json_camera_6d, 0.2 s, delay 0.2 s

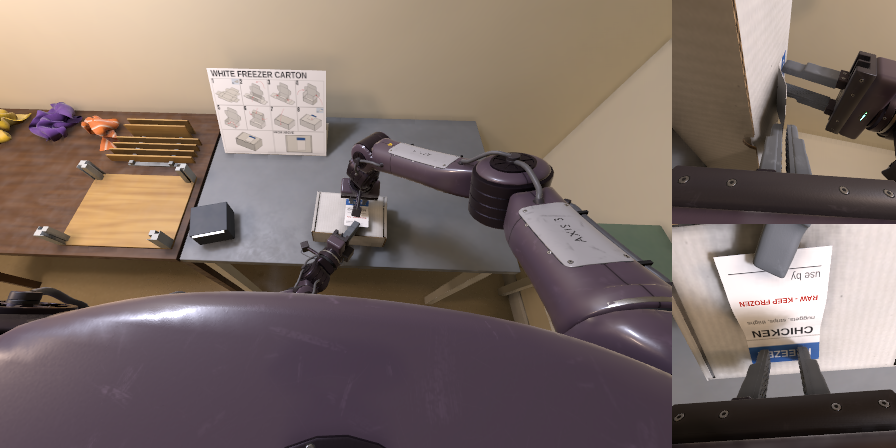R 73 -77 841, 2 26 97, -100 -8 4, 30. L 60 7 789, 57 -67 48, 1 -57 -82, 4. Base. Camera 808, 0 -45 -89
{"right": {"position": [0.073, -0.077, 0.841], "rotation": [-0.087, 0.963, -0.255, -0.996, -0.079, 0.040], "gripper": 0.030}, "left": {"position": [0.060, 0.007, 0.789], "rotation": [-0.822, -0.473, 0.318, 0.014, -0.574, -0.818], "gripper": 0.004}, "base": [0.000, 0.000, 0.000]}

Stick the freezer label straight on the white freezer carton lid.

{"right": {"position": [0.074, -0.076, 0.845], "rotation": [-0.087, 0.963, -0.254, -0.996, -0.079, 0.042], "gripper": 0.030}, "left": {"position": [0.057, 0.011, 0.785], "rotation": [-0.821, -0.474, 0.318, 0.014, -0.574, -0.819], "gripper": 0.015}, "base": [0.000, 0.000, 0.000]}
